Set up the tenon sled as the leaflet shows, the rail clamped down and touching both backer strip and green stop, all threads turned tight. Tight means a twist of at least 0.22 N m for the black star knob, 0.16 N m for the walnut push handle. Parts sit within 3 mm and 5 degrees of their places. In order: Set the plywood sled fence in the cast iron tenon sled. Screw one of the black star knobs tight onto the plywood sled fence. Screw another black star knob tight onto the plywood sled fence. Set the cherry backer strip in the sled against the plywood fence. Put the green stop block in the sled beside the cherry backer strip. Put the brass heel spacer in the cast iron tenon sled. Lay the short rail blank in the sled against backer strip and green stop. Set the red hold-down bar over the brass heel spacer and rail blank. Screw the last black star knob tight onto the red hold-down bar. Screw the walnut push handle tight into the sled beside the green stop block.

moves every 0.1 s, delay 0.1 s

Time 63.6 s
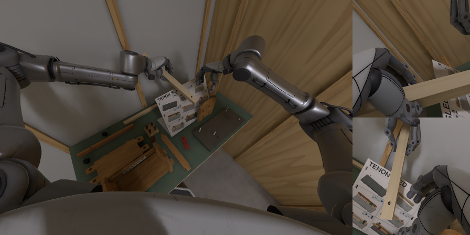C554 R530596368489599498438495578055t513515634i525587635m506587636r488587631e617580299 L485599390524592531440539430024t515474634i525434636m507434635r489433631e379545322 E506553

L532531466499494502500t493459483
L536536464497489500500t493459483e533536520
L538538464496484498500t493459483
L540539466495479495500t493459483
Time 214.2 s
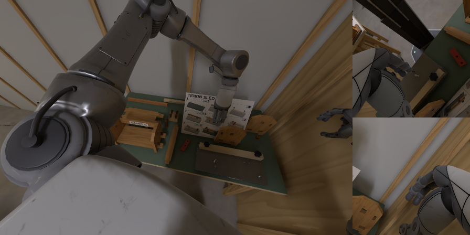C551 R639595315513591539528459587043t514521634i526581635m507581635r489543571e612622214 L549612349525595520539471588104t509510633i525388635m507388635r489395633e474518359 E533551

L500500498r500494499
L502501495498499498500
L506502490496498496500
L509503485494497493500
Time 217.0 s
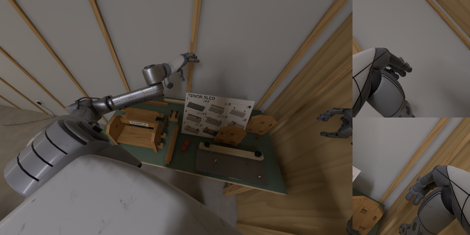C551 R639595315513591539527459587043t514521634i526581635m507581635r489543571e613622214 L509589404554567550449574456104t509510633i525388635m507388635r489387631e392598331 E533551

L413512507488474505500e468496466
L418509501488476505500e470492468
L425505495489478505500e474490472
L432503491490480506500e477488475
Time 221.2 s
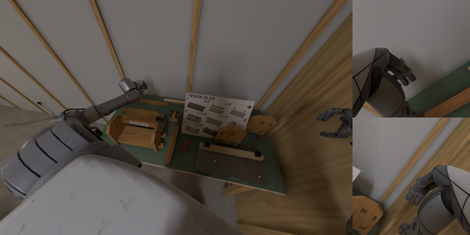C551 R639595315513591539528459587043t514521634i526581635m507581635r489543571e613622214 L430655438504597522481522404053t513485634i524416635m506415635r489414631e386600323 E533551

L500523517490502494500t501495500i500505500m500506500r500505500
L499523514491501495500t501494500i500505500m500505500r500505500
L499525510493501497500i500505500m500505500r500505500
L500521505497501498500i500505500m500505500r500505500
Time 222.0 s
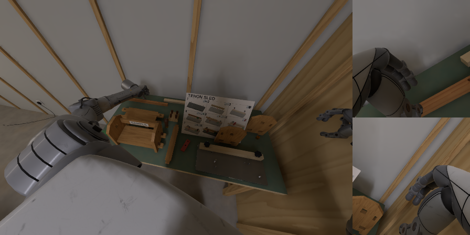C551 R639595315513591539528459587043t514521634i526581635m507581635r489543571e613622214 L430671445512599507480510403032t514475634i524426635m506426635r489425631e397598334 E533551

Lt501489498i500507499m500504499
L500500499t500499500i500501500m500501500
L501505499t500496500i500502500m500501500
L502512498t499503501i500497500m500499500r500501500
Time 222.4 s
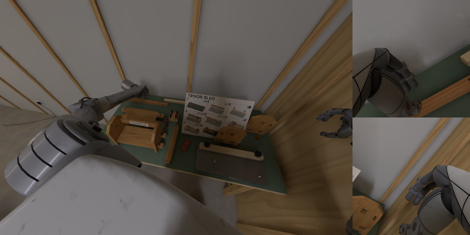C551 R639595315513591539528459587043t514521634i526581635m507581635r489543571e613622214 L430672445512599507480510403025t515470634i524429635m506428635r489426631e397598335 E533551

L502519498501500500500m500499500
L501522499i500499500r500502500
L501521499
L500515499
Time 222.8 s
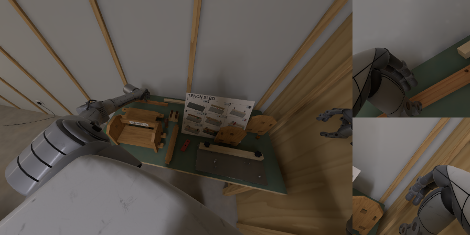C551 R639595315513591539528459587043t514521634i526581635m507581635r489543571e613622214 L431680445512599508479510403027t515471634i524428635m506427635r489427631e401602335 E533551

L500507498m500501500
hold
hold
hold
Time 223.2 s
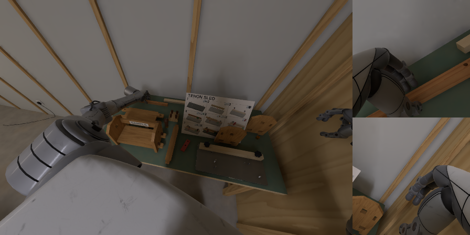C551 R639595315513591539527459587043t514521634i526581635m507581635r489543571e613622214 L430684445512599508480511403027t515471634i524428635m506428635r489428631e404604336 E533551

Lt500499500m500501500r500502500
Lt501496500i500504500m500504500r500505500
hold
Lt501496500i500504500m500504500r500505500
Lt501497500i500504500m500504500r500505500
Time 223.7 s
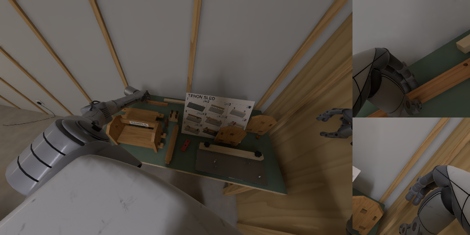C551 R639595315513591539528459587043t514521634i526581635m507581635r489543571e613622214 L430684445512599508480511403019t516467634i524432635m506432635r489433631e404604336 E533551

Lt501497500i500504500m500504500r500505500
Lt501497500i500504500m500504500r500505500
Lt500501500i500504500m500504500r500501500
Li500504500m500502500
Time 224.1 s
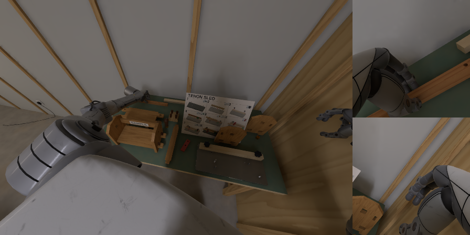C551 R639595315513591539528459587043t514521634i526581635m507581635r489543571e613622214 L430684445512599508480511403014t516466634i525436635m506436635r489437632e404604336 E533551

Li500503500m500499500
Lt501493499i500501500m500500499r500502499
Lt501490498i500502499m500502499
Lt501491498
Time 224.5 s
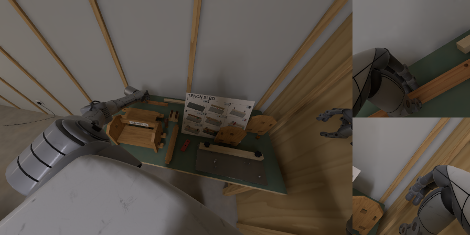C551 R639595315513591539528459587043t514521634i526581635m507581635r489543571e613622214 L430684445512599508480511403013t516466634i525437636m506436635r489437631e404604336 E533551

Lt501492498i499504498
Lt501492498
Lt501493498
Lt501492498
hold
L501495499
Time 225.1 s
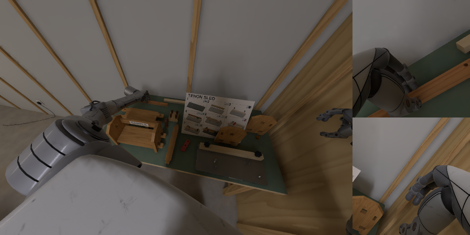C551 R639595315513591539528459587043t514521634i526581635m507581635r489543571e613622214 L430684445512599508480511403012t516465634i524437635m506437635r489437631e404604336 E533551

L501491499
L500485498
L500482498
L500483498
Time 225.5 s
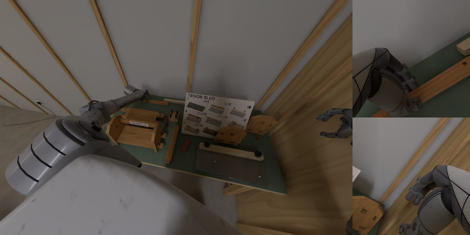C552 R639595315513591539527459587043t514521634i526581635m507581635r489543571e613622214 L431680445512599508480511403012t516465634i524437635m506437635r489437631e401602335 E533551

L500488498
L500493499
hold
hold
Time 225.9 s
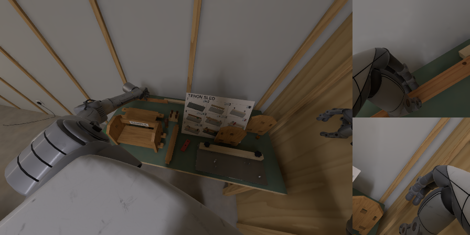C551 R639595315513591539528459587043t514521634i526581635m507581635r489543571e613622214 L431676445512599508480511403012t516465634i524437635m506437635r489437631e400601335 E533551

hold
L499493496500502501500
L497487493501504502500t500493498
L495478489502507503500
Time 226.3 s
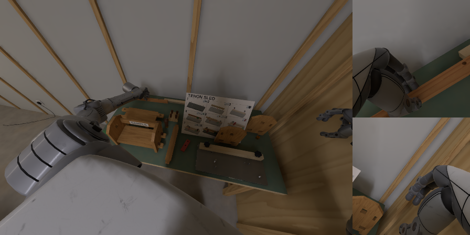C552 R639595315513591539528459587043t514521634i526581635m507581635r489543571e613622214 L430675444511599508478510403012t516465634i524437635m506437635r489437631e397599334 E533551

L493469483502510504500
L495458476502513506500
L499451468502516507500t500492498r500501500e460455487
L509453460502516506500t500492498e463455485
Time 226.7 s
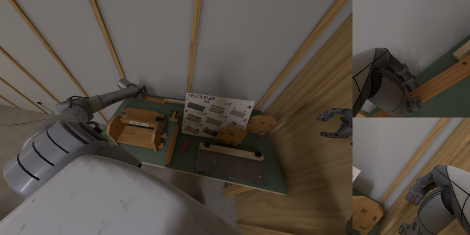C552 R639595315513591539527459587043t514521634i526581635m507581635r489543571e613622214 L428661437505599511462512408012t516465634i524437635m506437635r489437631e382586328 E533551

L519460454502514505500t500492498e470463484
L530470452502511503500t500493498m500503499e479480483
L539479452501508501500t500493498
L545488454501504499500t500493498
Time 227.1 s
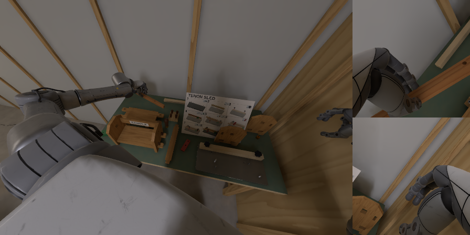C551 R639595315513591539528459587043t514521634i526581635m507581635r489543571e613622214 L437646419500599514445512417012t516465634i524437635m506437635r489437632e372577321 E533551

L548495455501502498500t500492498i500503499m500502499
L549499456502501498500t500492498
L550500457502501498500t500492498
L550500457502501497500t500492498
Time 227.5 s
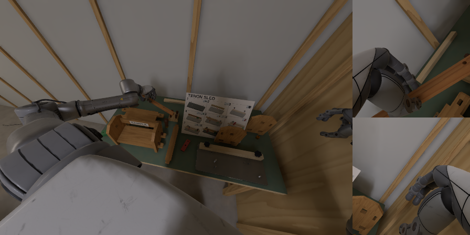C551 R639595316513591539528459587043t514521634i526581635m507581635r489543571e613622214 L454644403502599517443515419012t516465634i525437635m507437635r489437632e373587316 E533551

L549500458502501497500t500492498
L549500458502500497500t500493498r500502499
L550501458t500493498
L549501458501500498500t500493498e532537498
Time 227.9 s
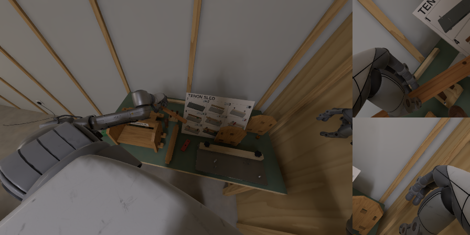C551 R639595316513591539528459587043t514521634i526581635m507581635r489543571e613622214 L475645385506598520444520420012t516465634i525437635m507437635r489437632e381604312 E533551

L549501458502501497500t500492498r500501500e535536496
L549501458502501497500t500492498e539537494
L549500458502501498500t500492498e544536493
L548500458502500498500t500492498e546534491
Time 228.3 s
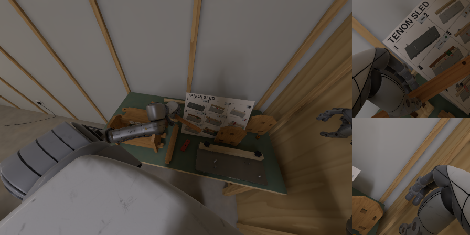C551 R639595316513591539528459587043t514521634i526581635m507581635r489543571e613622214 L499645366509597523444524421012t516465634i525437635m507437635r489437632e400624308 E533551

L549501458502500497500t500493498e548532489
L548502458t500493498e549529488
L548501458502501498500t500493498e551525486
L548501459502501498500t500492498e550521484
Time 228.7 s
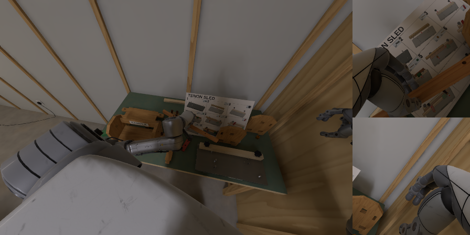C551 R639595316513591539528459587043t514521634i526581635m507581635r489543571e613622215 L520646348512596526445528421012t516465634i525437635m507437635r489437632e421637303 E533551

L548501458502500497500t500492498e551518483
L548501458502500497500t500492498e550515482
L548501459501501498500t500493498e549511481
L548501459501501498500t500493498e548507481
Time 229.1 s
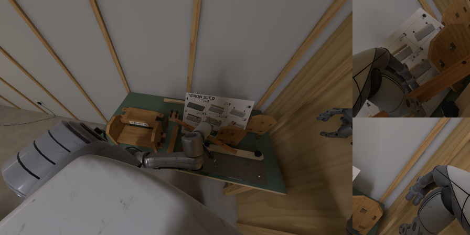C551 R639595316513591539528459587043t514521634i526581635m507581635r489543571e612622215 L541646331515594530446533423012t516465634i525437635m507437635r489437632e442644295 E533551

L548501458502501497500t500493498e547505480
L547501459502501497500t500492498e546503480
L547501461501500497500t500492498e546499479
L546507470495495497500t500492498e550494486
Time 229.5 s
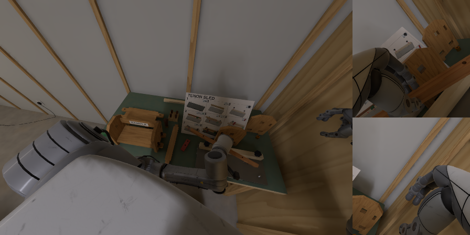C551 R639595316513591539528459587043t514521634i526581635m507581635r489543571e612622215 L560647316518593532447537424012t516465634i525437635m507437635r489437632e457645288 E533551

L543514484488489498500t500493498r500502499e552488501
L529521507481483500500t500493498e545484515
L514526525478479502500t500493498e533483524
L504530526482483503500t500492498r500501500e519487526
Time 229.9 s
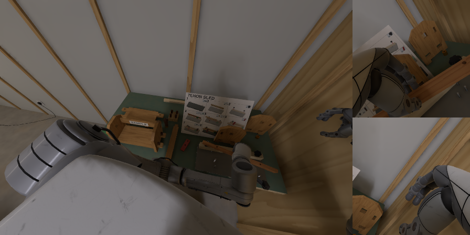C551 R639595316513591539528459587043t514521634i526581635m507581635r489543571e612622215 L577653309515597520460525412012t516466634i525437635m507437635r489438631e477641287 E533551

L500531517489490502500t500492498e508491525
L499525507495496501500t500492498e502493522
L498516502t500493498e500494518
L498507500500500500500t500493498r500502499e500496511
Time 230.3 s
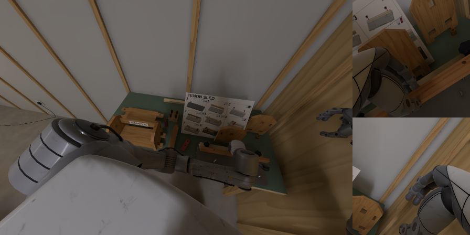C551 R639595315513591539528459587043t514521634i526581635m507581635r489543571e612622214 L579668316510599504476506403012t516465634i525437635m507437635r489437632e481636298 E533551

Lt500493498e501498505
Lt500492498
Lt500492498
Lt500492498r500501500
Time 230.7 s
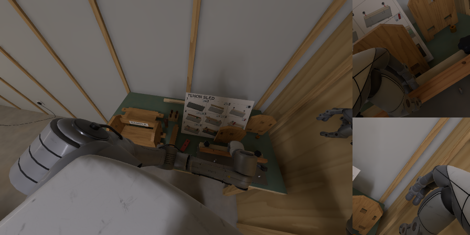C551 R639595316513591539528459587043t514521634i526581635m507581635r489543571e612622215 L579669316510599504476506403012t516465634i525437635m507437635r489438631e481636300 E533551

Lt500492498
L498499500t500493498
L497499500t500493498r500502499
Lt500493498
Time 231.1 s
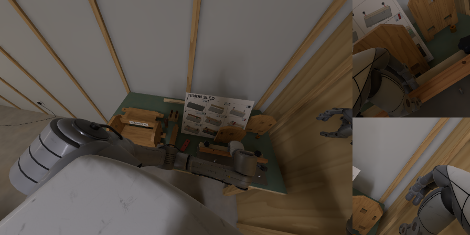C551 R639595316513591539528459587043t514521634i526581635m507581635r489543571e612622215 L578669316510599504476506403012t516465634i525437635m507437635r489438632e480636300 E533551

Lt500493498
Lt500492498
L499499500500499500500t500492498r500501500
L499500501t500492498
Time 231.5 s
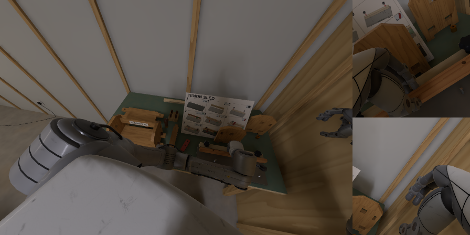C551 R639595316513591539528459587043t514521634i526581635m507581635r489543571e612622215 L578669316510599504476506403012t516466634i525437635m507437635r489438631e480636299 E533551

L498502502501501499500t500492498
L498504504t500493498
L499504504t500493498r500502499
L500503503t500493498
